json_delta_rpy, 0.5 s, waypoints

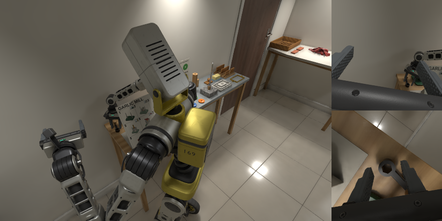R 536 -166 43, -7 19 -98, 94 34 0, 48. L 396 219 439, 79 -62 -7, -62 -78 -8, 110. Base. Camera -168 489 898, 33 -70 -63, -91 -41 -3

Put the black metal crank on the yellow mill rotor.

{"right": {"position": {"x": -0.1, "y": -0.1, "z": -26.2}, "rotation": {"roll": 0.0, "pitch": -0.1, "yaw": 0.1}}, "left": {"position": {"x": 0.0, "y": 0.1, "z": 0.0}}}
